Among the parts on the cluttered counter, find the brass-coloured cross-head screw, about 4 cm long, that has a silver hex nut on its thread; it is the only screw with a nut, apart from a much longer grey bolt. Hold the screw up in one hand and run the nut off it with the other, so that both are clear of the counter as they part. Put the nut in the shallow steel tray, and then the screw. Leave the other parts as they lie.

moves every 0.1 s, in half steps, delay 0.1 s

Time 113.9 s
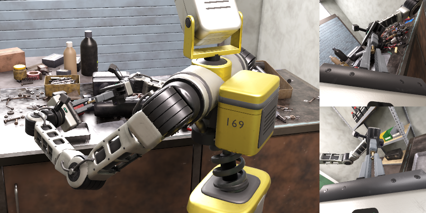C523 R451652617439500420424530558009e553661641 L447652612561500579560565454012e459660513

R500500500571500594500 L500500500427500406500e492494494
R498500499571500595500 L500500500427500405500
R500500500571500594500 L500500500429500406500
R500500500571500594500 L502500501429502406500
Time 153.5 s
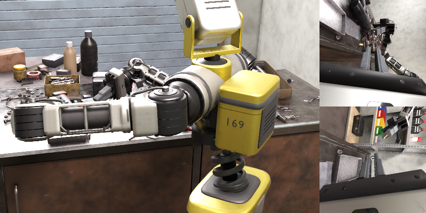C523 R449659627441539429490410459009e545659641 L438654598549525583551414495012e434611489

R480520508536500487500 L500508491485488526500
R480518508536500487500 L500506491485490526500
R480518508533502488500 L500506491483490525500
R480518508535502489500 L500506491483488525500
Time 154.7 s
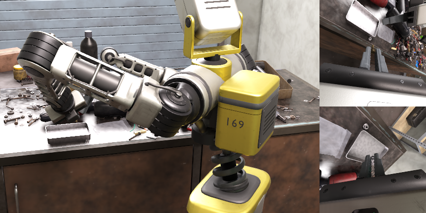C523 R436671632459589483470469410009e526645644 L438658592501569573584460536012e443572499

R484520505525500490500 L498504495488492519500e519474525
R485528508527500491500 L499506493486490520500
R483542507530500490500 L501508489484488523500e520478531
R487554504524502492500 L501508489483488525500e521480533
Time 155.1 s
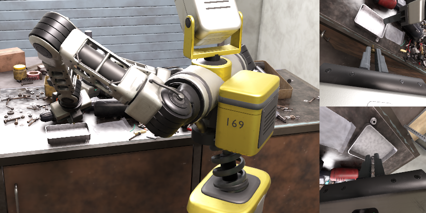C523 R433675633464593499469487406009e522644641 L437659591488573567586473544012e446568503

R492560503513502496500 L500508491483490525500e518486534
R499554502 L499506493486490522500e514490530
R502540501 L501502494490492515500e509496522
R501524498 L500500496495496509500
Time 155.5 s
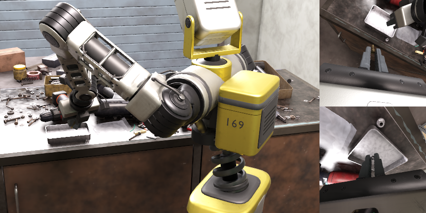C523 R432688634468594510467500405009e520646638 L438661589468577556585496553012e450564511

hold
L500502500499500502500
R500500500
hold
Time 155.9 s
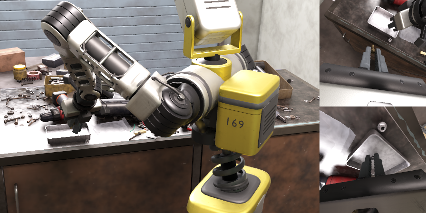C523 R432690634468594510468500405009e520647637 L437661588465577554584500554012e450564512

hold
R500502500
R500504500
R500504500
R500504500
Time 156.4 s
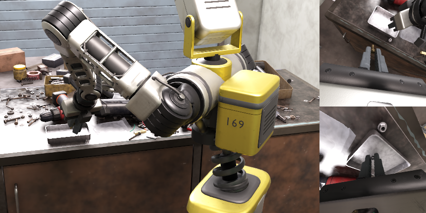C523 R432691634468594510468499405009e520647637 L437661588465577554584500554012e450564512

R500506500
R500506500
R500504500
R500504500
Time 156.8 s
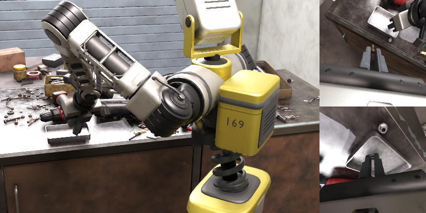C523 R432692634468594510468499405009e520647637 L437661588465577554584500554012e450564512

R500506500
R500506500
R500508500
R500510500e500496504
R500500500e500500500
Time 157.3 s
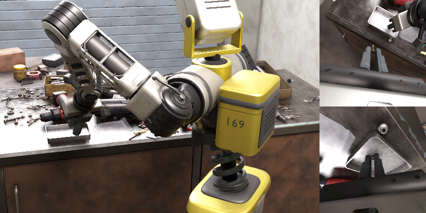C523 R432692634468594510468499405009e520647637 L438661588465577554584500554012e450564512

hold
hold
hold
hold
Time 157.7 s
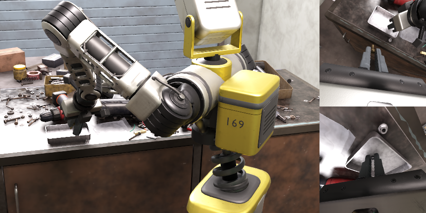C523 R432692634468594510468499405009e520647637 L437661588465577554584500554012e450564512

hold
R500502500500500500511
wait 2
R504488500
R513466497
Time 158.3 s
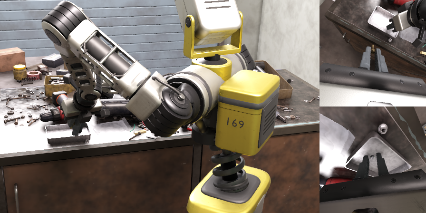C523 R432692634468594510468499405020e521647637 L437661588465577554584500554012e450564512

R521440497
R533424501
R548426516 L496504512
R561438534 L487510529e489522517
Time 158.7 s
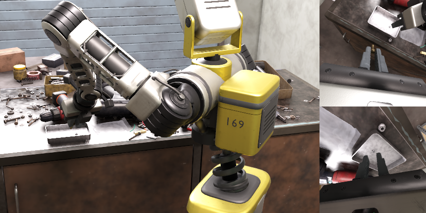C523 R436681634468594510468499405020e523645641 L437661588465577554584500554012e450564512

R571454550e558492541 L477518553e480542526
R574464558 L468526571e475560532
R573468560 L464528580e476570537
R575470561 L463528582e478578538
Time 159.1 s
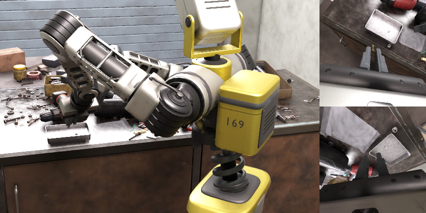C523 R450670643468594510468499405020e535642650 L433665599465577554584500554012e447572517

R575470561 L465528581e484580537
R575470561 L465528581e488588537
R573468560 L464530580e494596538
R573470560 L465534574e506590541
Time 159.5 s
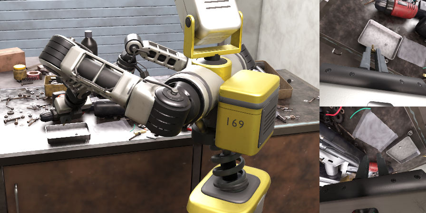C523 R466663656468594510468499405020e551638657 L426671616466577554584500554012e444589526

R564474551 L473540558
R548480538 L483546538
R527488523 L490544520
L495536509
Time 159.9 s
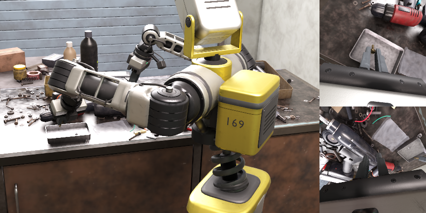C523 R480657666468594510468499405020e564632660 L420679628466577554584500554012e446605534

L497520501
L500508500
hold
R500500500
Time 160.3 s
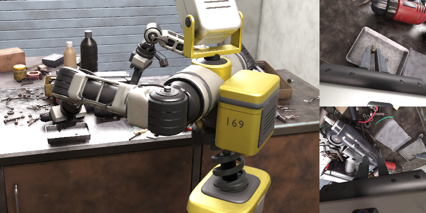C523 R481657667468594510468499405020e566631660 L419684629465577554584500554012e447610536

hold
L500502500
L500504500
L500508500
L500510500
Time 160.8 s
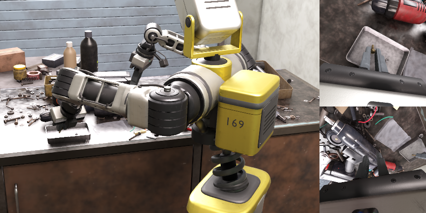C523 R481657667468594510468499405020e566631660 L419685629465577554584500554012e448610536

L500512500
L500512500
L500500500500500500500
hold
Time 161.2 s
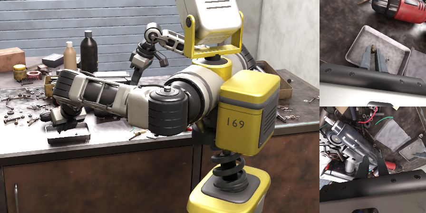C523 R481657667468594510468499405020e566631660 L419686629465576555584500554012e448611536

hold
hold
hold
hold
L500500500500500500510
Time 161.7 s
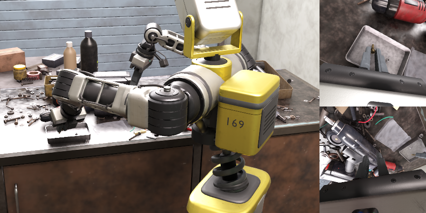C523 R481657667468594510468499405020e566631660 L419686629465576554584500554012e448611536

hold
hold
L501490498
L504474497
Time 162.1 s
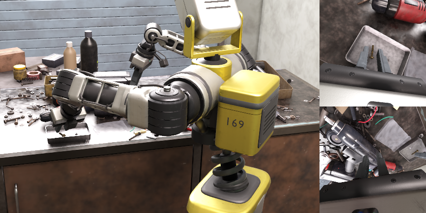C523 R481657667468594510468499405020e566631660 L419686629465576554584500554022e448611536

L503456495
L503444490
L502436479e485446472
L503434463e482440461
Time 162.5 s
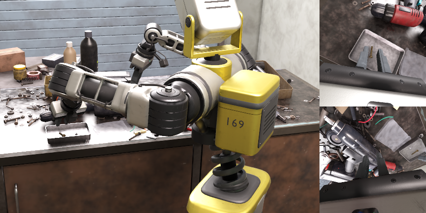C523 R481657667468594510468499405020e566631660 L420678628465576554584500554022e446605533

L502436447e479438444
L502442434
L501444427498500499500
L502446425
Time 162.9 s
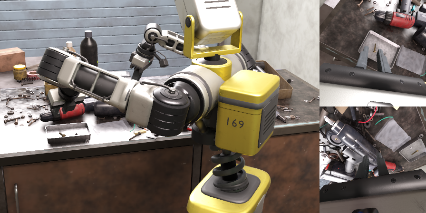C523 R481657667468594510468499405020e566631660 L420663616465576554584500554022e440590518

L503454437
L501468453
L500484473e500480473
hold
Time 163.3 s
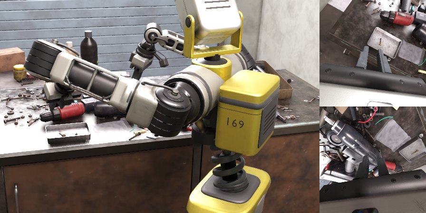C523 R481657667468594510468499405020e566631660 L421654605465576554584500554022e439584508

hold
L500500500
L500500500
hold
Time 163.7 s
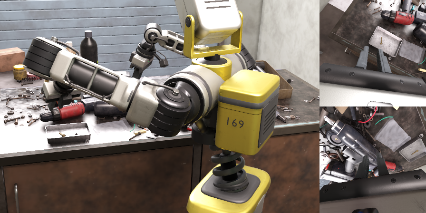C523 R481657667468594510468499405020e566631660 L421654603465577554584500554022e439583507

hold
hold
hold
hold
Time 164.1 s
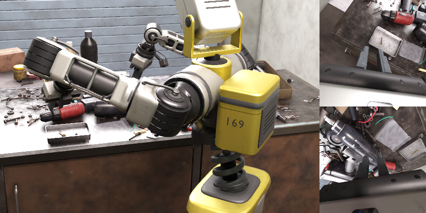C523 R481657667468594510468499405020e566631660 L421653603465577554584500554022e439583507

hold
hold
hold
hold
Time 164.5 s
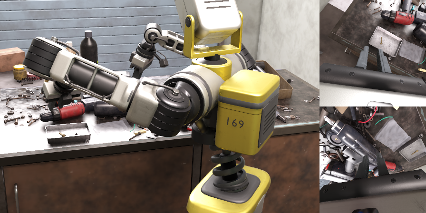C523 R481657667468594510468499405020e566631660 L421653603465577554584500554022e439583507

done
